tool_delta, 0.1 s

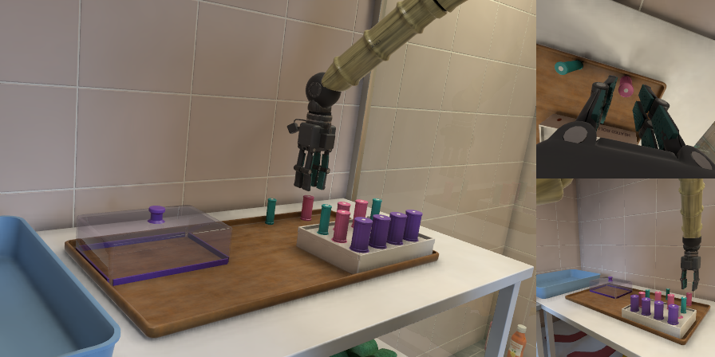R 138 265 1245, -1 100 1, 78 0 63, 39. Camera 372, 2 21 98, 99 -11 0

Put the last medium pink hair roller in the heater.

R499501510
